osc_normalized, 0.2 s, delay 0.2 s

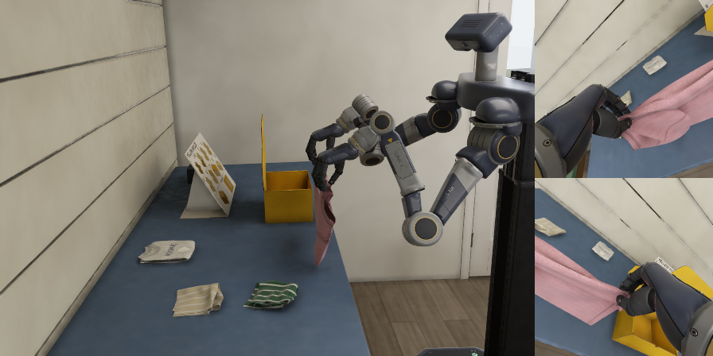R 530 -106 280, 24 0 -97, 97 0 24, 0, tips 16 41 123, 21 57 125, 4 55 125, -13 52 122, -28 54 109. L 529 162 280, 23 0 -97, -97 -1 -23, 2, tips 16 -39 123, 21 -57 125, 4 -56 125, -13 -50 122, -28 -52 109. Base. Camera 645 1570 728, 3 -96 -29, -100 -2 -4

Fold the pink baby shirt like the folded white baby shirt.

[0.075, 0.001, -0.043, 0.001, -0.020, 0.000, 1.00, 0.000, 0.000, 0.000, 0.000, 0.000, 0.000, 0.000, 0.000, 0.000, 0.000, 0.000, 0.000, 0.000, 0.000, 0.000, 0.070, 0.004, -0.040, -0.001, -0.026, -0.001, 1.00, 0.000, 0.000, 0.000, 0.000, 0.000, 0.000, 0.000, 0.000, 0.000, 0.000, 0.000, 0.000, 0.000, 0.000, 0.000, 0.000, 0.000, 0.000]
